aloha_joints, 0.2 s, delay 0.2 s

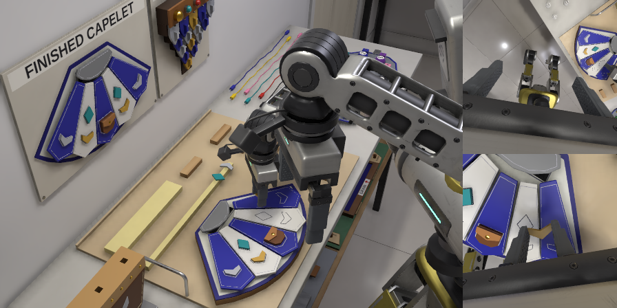R joints 60 82 -64 127 -96 90 42, 328 -331 904, 1 -1 -100, 3 -100 1, 35. L joints 157 10 -129 63 -25 107 -141, 393 95 1299, 0 0 -100, 0 -100 0, 110. Torso joints 384. Base. Camera 587 583 1800, -16 -76 -63, -98 21 0
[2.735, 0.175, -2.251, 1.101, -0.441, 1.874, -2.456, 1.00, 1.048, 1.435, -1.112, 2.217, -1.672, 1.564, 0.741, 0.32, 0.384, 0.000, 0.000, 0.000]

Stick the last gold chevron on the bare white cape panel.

[2.735, 0.175, -2.251, 1.101, -0.442, 1.873, -2.456, 1.00, 0.993, 1.440, -1.131, 2.430, -1.721, 1.536, 1.316, 0.23, 0.384, 0.000, 0.000, 0.000]
